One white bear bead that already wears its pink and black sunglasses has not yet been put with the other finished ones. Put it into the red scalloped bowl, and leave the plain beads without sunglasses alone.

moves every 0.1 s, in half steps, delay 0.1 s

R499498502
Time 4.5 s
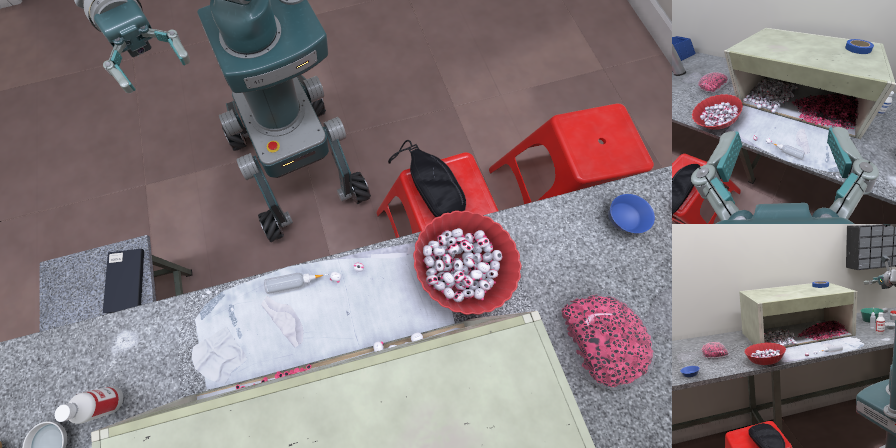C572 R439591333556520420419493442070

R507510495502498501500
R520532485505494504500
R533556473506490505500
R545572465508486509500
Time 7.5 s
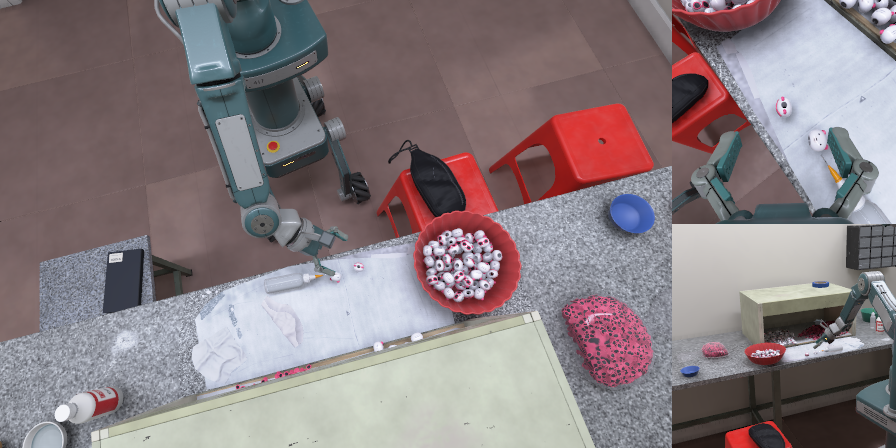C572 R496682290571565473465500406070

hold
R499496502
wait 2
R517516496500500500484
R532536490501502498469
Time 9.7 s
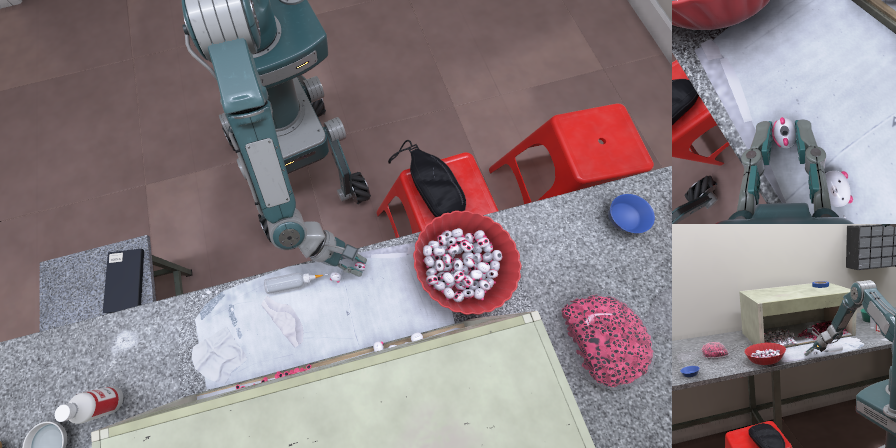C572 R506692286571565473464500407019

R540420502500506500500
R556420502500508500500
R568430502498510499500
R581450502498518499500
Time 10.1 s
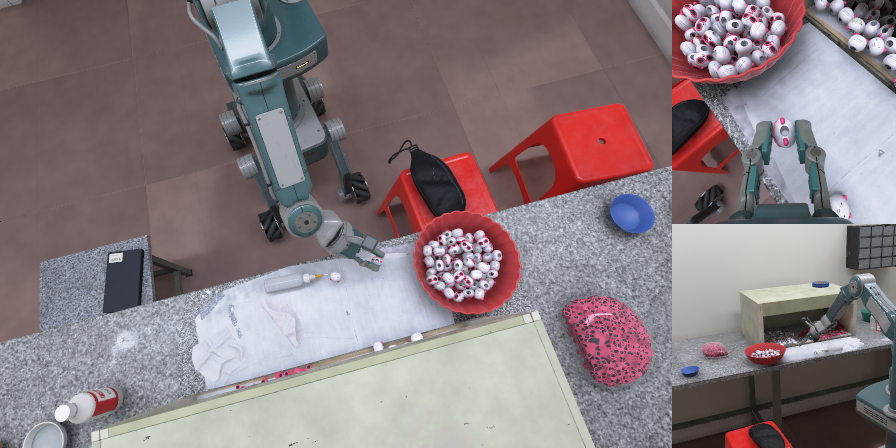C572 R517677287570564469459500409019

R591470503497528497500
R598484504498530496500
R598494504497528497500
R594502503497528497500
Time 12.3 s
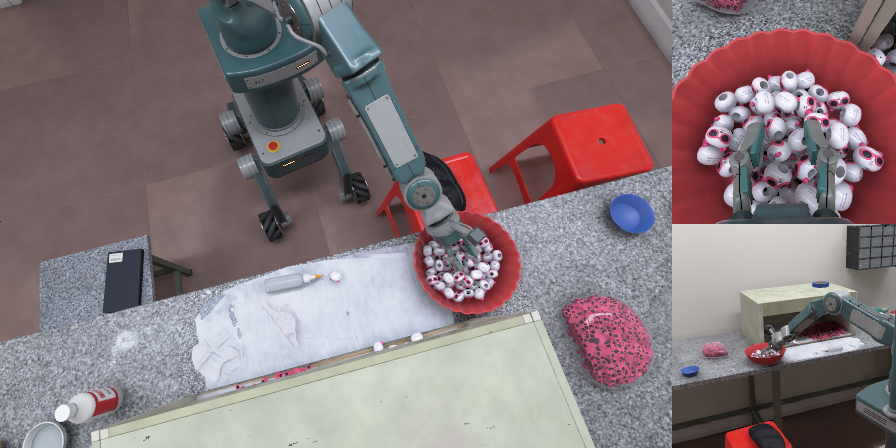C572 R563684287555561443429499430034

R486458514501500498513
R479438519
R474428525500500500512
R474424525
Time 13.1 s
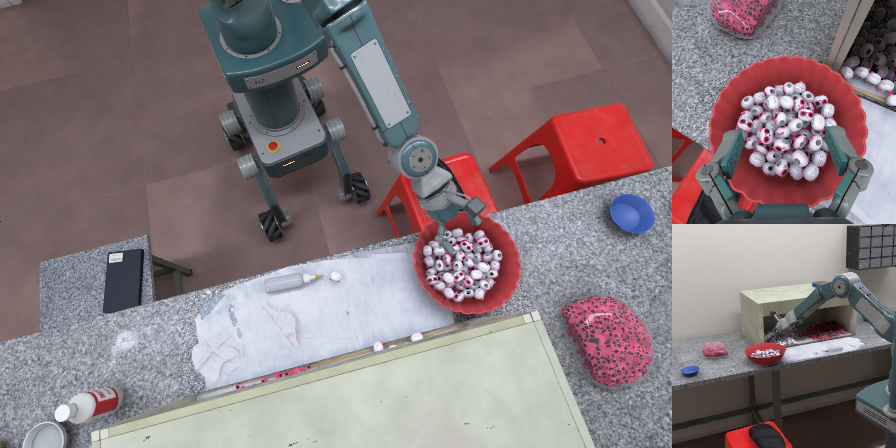C572 R556662294555561443428500430066

hold
hold
hold
R497496500
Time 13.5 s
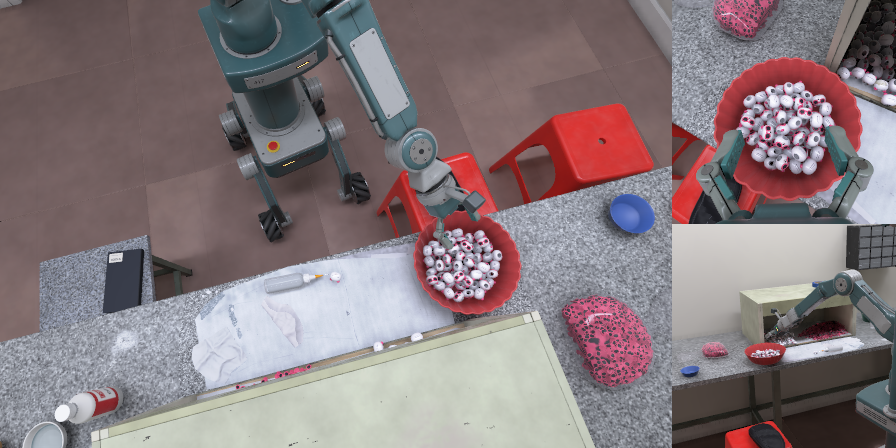C572 R555660295555561444429500430066

hold
hold
hold
hold
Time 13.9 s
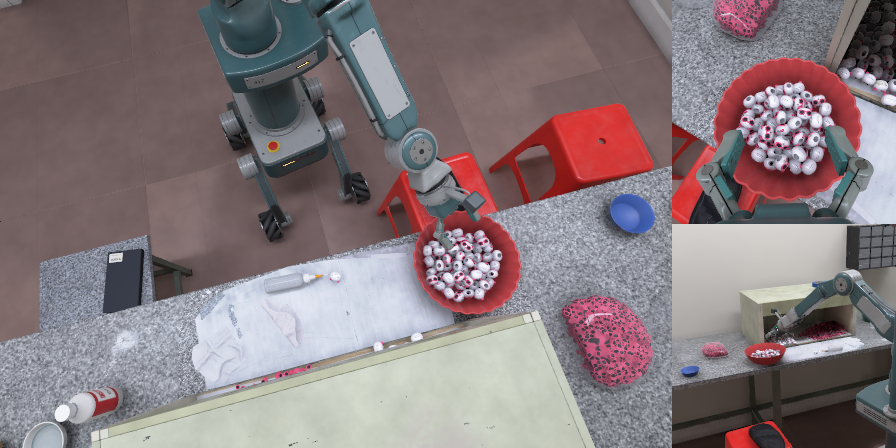C572 R555660295555561444429500430066

hold
hold
hold
hold
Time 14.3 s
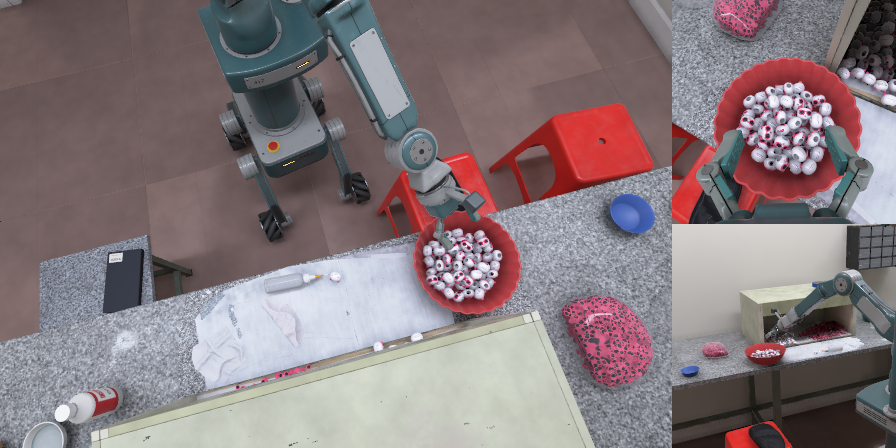C572 R555660295555561444429500430066

hold
hold
hold
hold
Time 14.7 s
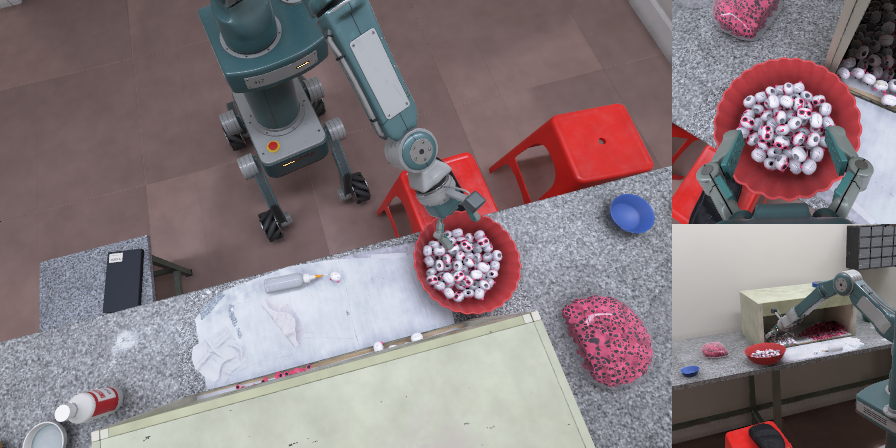C572 R555660295555561444429500430066

done
